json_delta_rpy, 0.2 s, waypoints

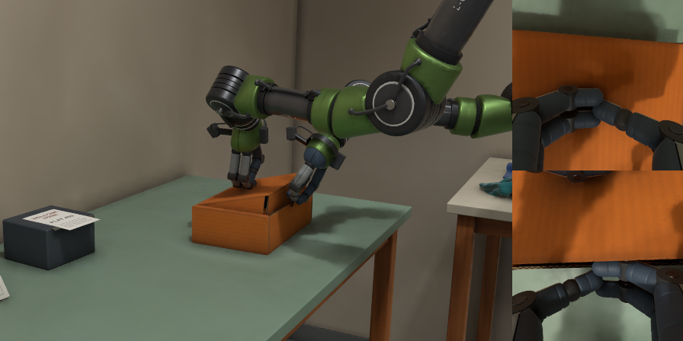R 500 40 81, 43 15 -89, 9 -99 -13, 0, tips 0 -4 129, 12 4 130, -12 4 130. L 603 28 96, 6 -20 -98, 3 -98 20, 0, tips 0 4 129, 12 -4 130, -12 -3 129. Base. Camera -36 1316 455, 42 -88 -22, -90 -44 3

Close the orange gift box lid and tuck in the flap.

{"right": {"position": {"x": -30.9, "y": -6.9, "z": 11.3}, "rotation": {"roll": 0.0, "pitch": 0.1, "yaw": 0.1}, "thumb": {"thumb_x": 0.0, "thumb_y": 0.6, "thumb_z": -0.3}, "index": {"index_x": 0.0, "index_y": -0.7, "index_z": -0.4}, "middle": {"middle_x": 0.0, "middle_y": -0.7, "middle_z": -0.4}}, "left": {"position": {"x": -7.9, "y": 0.0, "z": -19.9}, "rotation": {"roll": -0.6, "pitch": 0.0, "yaw": 0.4}, "thumb": {"thumb_x": 0.0, "thumb_y": -0.1, "thumb_z": -1.1}, "index": {"index_x": 0.0, "index_y": 1.8, "index_z": -1.0}, "middle": {"middle_x": 0.0, "middle_y": -1.6, "middle_z": 0.8}}, "base": {"forward": 0.2, "left": -0.1, "turn_left": 0.0}}
